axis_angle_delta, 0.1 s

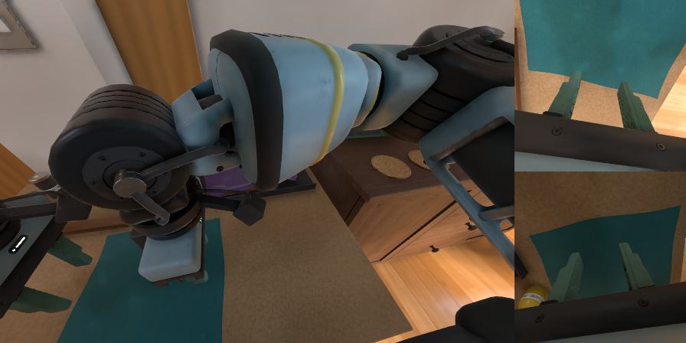R 373 51 88, 1 0 -100, -100 -1 -1, 46. L 376 232 89, 0 1 -100, -100 1 0, 46. Base. Head -11 43. Camera 250 -16 368, 72 -15 -68, -20 -98 0

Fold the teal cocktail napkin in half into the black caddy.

right position: 0.0 0.7 -0.2; rotation: 0.46 0.89 0.00 0.4
left position: -0.1 0.6 -0.2; rotation: 0.94 0.13 0.32 0.2
